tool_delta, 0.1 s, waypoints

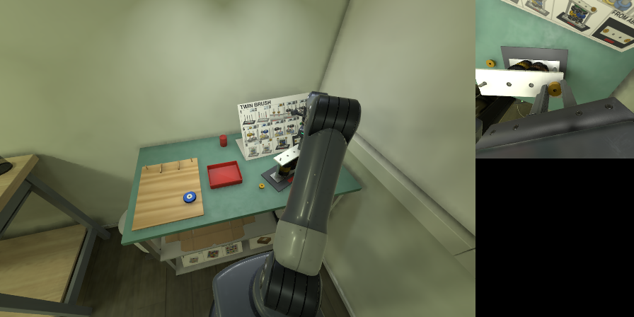R 301 562 627, 0 100 0, 57 0 82, 25. Base. Head -16 46. Camera 1543, 0 72 69, 100 0 0

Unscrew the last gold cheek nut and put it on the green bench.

R499500499500500468490 B500500500 E499500
